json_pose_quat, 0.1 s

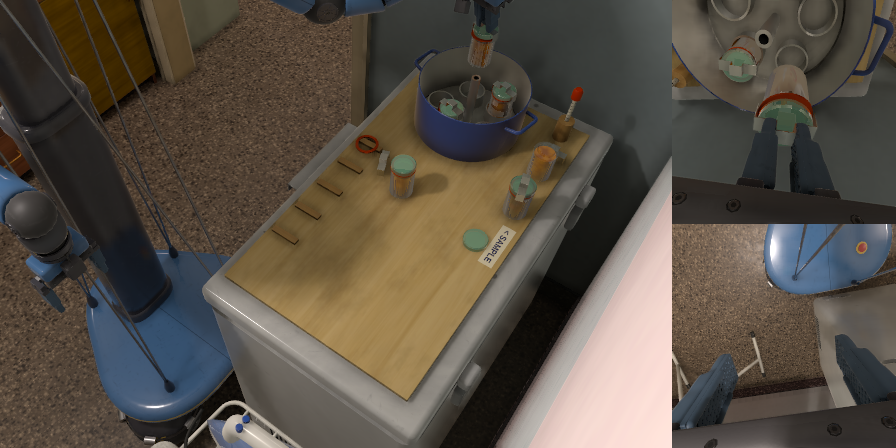R 174 -215 953, 0 0 -100, 0 100 0, 94. L 496 711 1108, 6 26 -96, -97 23 0, 17. Base. Camera 922 -407 2000, -34 46 -82, 81 59 -1
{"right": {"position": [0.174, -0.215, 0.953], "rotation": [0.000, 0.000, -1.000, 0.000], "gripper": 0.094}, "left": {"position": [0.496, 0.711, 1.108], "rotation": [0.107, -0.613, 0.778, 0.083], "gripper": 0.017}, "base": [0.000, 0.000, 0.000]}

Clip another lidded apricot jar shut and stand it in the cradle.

{"left": {"position": [0.494, 0.717, 1.062], "rotation": [0.106, -0.618, 0.774, 0.088], "gripper": 0.000}}
